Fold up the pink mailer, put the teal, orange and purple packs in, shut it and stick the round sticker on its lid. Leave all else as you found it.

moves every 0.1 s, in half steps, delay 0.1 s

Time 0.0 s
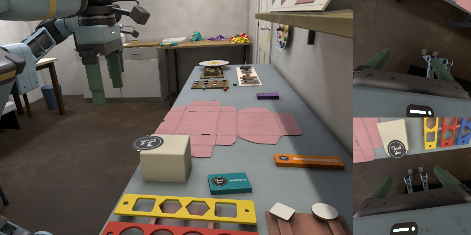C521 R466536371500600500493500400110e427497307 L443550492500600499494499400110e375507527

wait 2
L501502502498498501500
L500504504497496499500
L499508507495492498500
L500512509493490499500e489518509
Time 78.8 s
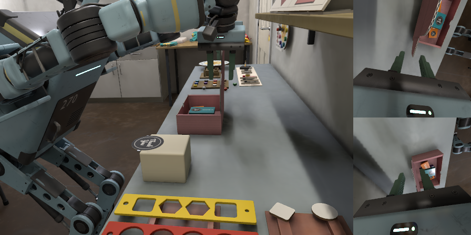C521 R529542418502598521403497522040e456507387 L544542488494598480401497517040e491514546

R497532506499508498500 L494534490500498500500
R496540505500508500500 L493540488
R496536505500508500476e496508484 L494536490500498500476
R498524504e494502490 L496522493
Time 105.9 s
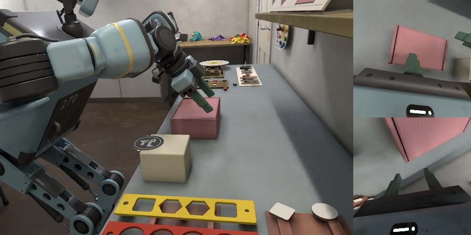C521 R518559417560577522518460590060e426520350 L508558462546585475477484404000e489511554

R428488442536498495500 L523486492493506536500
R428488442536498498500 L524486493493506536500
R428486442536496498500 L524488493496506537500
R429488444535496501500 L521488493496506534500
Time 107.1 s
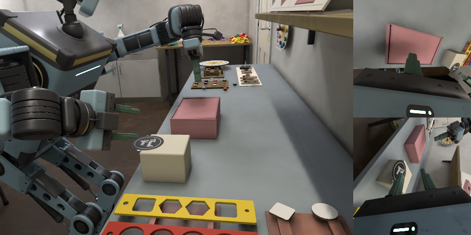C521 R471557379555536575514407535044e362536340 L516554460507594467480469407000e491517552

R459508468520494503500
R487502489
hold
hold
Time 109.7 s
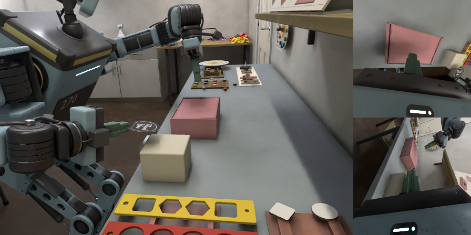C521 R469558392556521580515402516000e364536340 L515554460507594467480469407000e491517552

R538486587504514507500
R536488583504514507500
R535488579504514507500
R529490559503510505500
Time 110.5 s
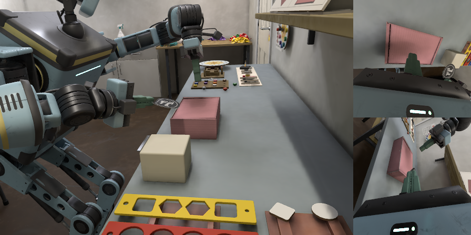C521 R482555418566523572524403508000e381536337 L515554460507594467480469407000e491517552

R514500520501504502500e529490498
R513502518501504502500
R513500518501504502500
R512502521501504502500 L500498500
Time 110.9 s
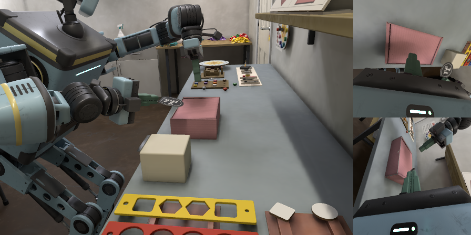C521 R484554422568523570525403507000e386534337 L516554460507594467480469407000e491517552

R514502520501504502500
R514504517501504502500
R516506516501504502500e529508502
R516504516501504502500
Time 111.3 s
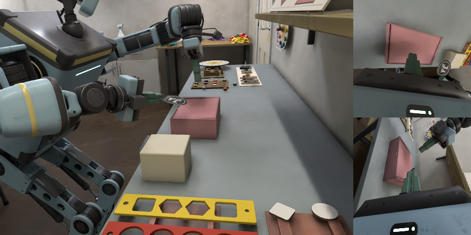C521 R487555426569523569526404506000e392534337 L516554460507594467480469407000e491517552

R516502516501504502500
R516504516503504501500
R516504516503504501500
R519506521502506503500
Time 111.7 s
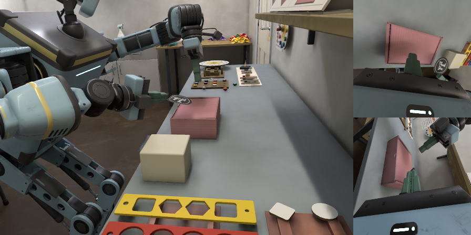C521 R491556431571523567528404504000e400538338 L516554460507594467480469407000e491517552

R538510543502510503500
R556516562505514504500e596576535
R565518571507514505500e601600553
R559518563506514506500e587596561
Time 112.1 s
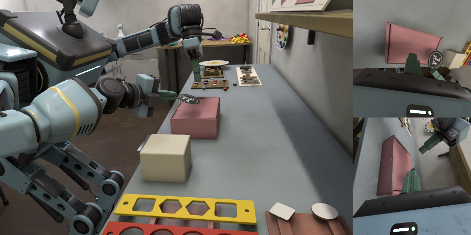C521 R500559441575524562531405499000e418553346 L516554460507594467480469407000e491517552

R532510537504510502500e549560541
R509502511e513524515
hold
hold
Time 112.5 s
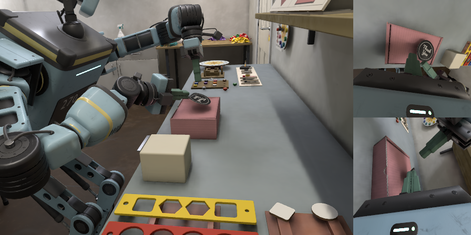C521 R506560448578524558532405495000e424561351 L515554460507594467480469407000e491517552

R494510501 L506510467
R487518501e488518500 L512520431e502500430
R489526497e484530504 L510526416502498499500
R498526497e486534508 L510530425502498499500
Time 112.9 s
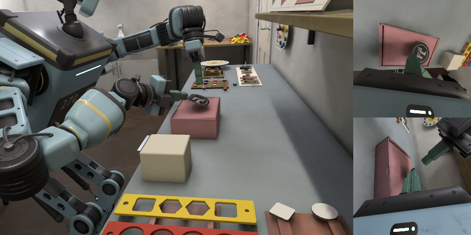C521 R504563448578524558532405495000e422564351 L517557450507594467480469407000e491517540

R501518502e492524507 L508550449
Re498510504 L506568474
L503554489
L501534497
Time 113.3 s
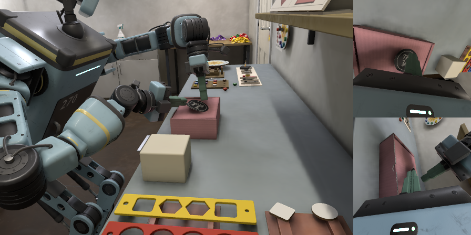C521 R504566448578524558532405496000e421567352 L518566441507594468481470407000e492522533

L500520500
L501512502
R500500500500498500500 L501508502
hold
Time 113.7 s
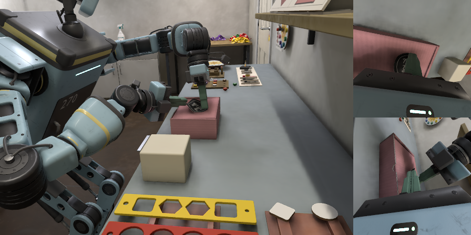C521 R504566448578524558532405496000e420567352 L518571440507594467481469407000e492524533

hold
hold
R500498500500500500510e501506502
R497496499500500500509e498512504
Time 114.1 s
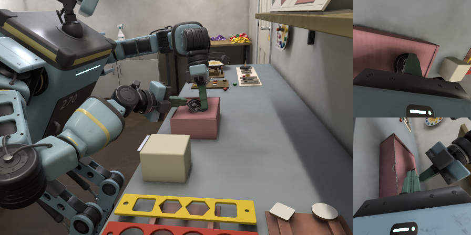C521 R504566448577524559532405496001e420567352 L518571440508594467481469407000e492525533

R488494500e491518505
R477490499500500500500e486518503
R466490496e478518498
R458488491e469516494
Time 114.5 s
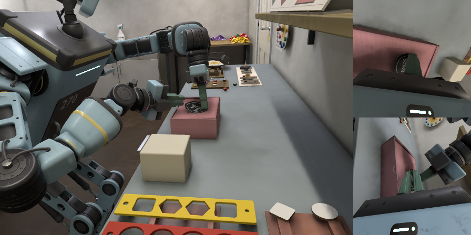C521 R500564448577524559532406496008e417571353 L518571440508594467481469407000e492525533

R458482462e446490473 L500508500
R462474429e420448449
R476470410e411416440 L498496501
R493466407 L493484504
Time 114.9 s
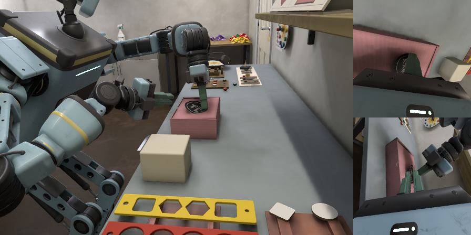C521 R492560437577524559533406496008e402562343 L518571440508594467481469407000e492524533

R504466406 L479484512
R505466412 L468492520
R504478442 L473512518
L488526507
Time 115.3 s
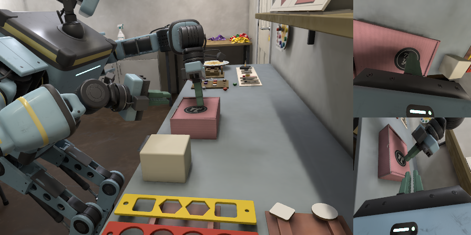C521 R492553420578524558532405496008e391548338 L514569443508594467481469407000e492523536

L498522501
L500508500
L498496501
L495484503
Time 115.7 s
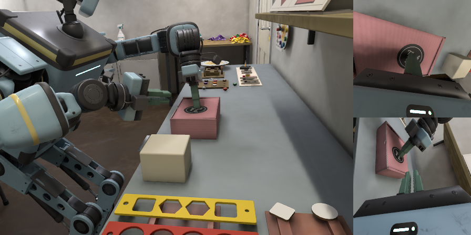C521 R493552417578524558532405495008e389546338 L513572444508594467481469407000e493524538

L483482510
L470492517e499486523
L476512514
L489526509
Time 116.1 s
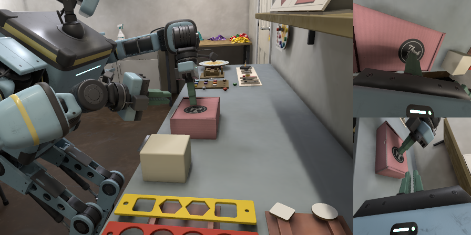C521 R493553417577524559532406495008e389546338 L509569446507594467481469407000e492522540

L497520502
hold
L500508500
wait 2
R502500499500500500540 L498474513501500502540
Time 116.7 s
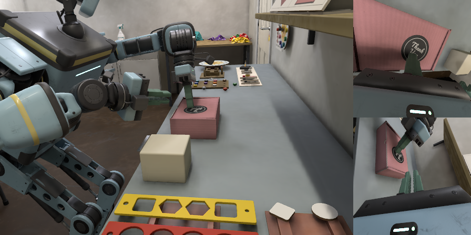C521 R493552417578524559532406495008e389547338 L507572447508594467481469407000e493524542

R500500500500500500540 L495442528501500502540
R498498501500500500540 L493434548499500498540
R498500501500500500528 L490448568500500500540e492474567
L490456579500500500530e489476573
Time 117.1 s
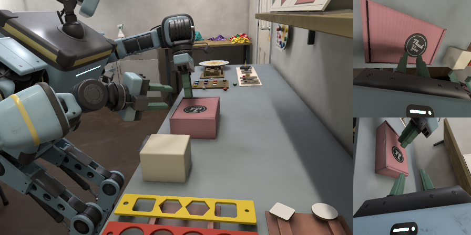C521 R493552417577524559532406495054e389546338 L506561454508594467481469407037e491518551

L490458579e485480575
L487460579
L489460573
R500500500 L492478546
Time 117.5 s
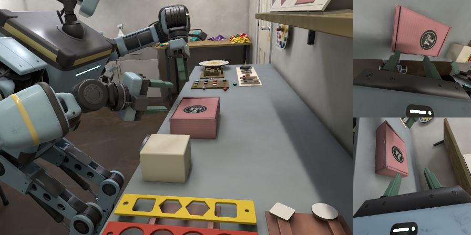C521 R493552417578524559532406495060e389546338 L504553470508594467481469407060e489515564

hold
hold
hold
hold
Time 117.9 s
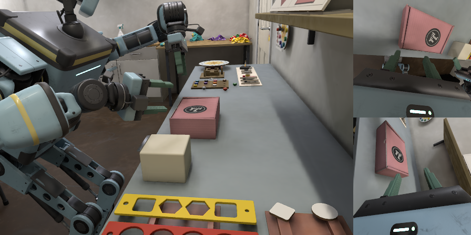C521 R493553417578524559533406495060e389546338 L503550475508594467481469407060e487515569

hold
hold
hold
hold
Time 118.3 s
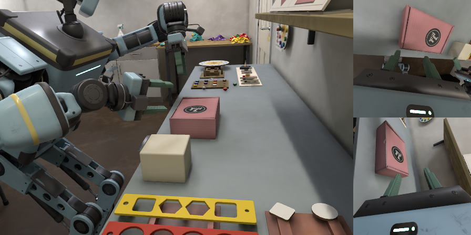C521 R493552417578524559532406495060e389546338 L503550475508594467481469407060e487515569

hold
hold
hold
hold
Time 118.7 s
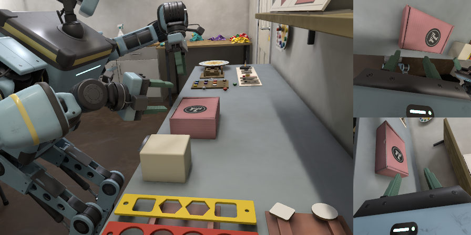C521 R493552417578524559532406495060e389546338 L503550475508594467481469407060e487515569

done
